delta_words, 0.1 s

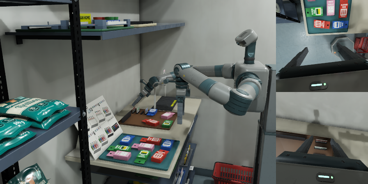R -34 699 2204, -61 76 21, 33 -1 95, 77. L 225 521 1380, 0 100 0, 24 0 97, 128. Base. Camera 788, 0 26 96, 100 2 0

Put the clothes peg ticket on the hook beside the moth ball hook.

R left 7 down 20 away 3 tipaway 0 L right 0 B500500500
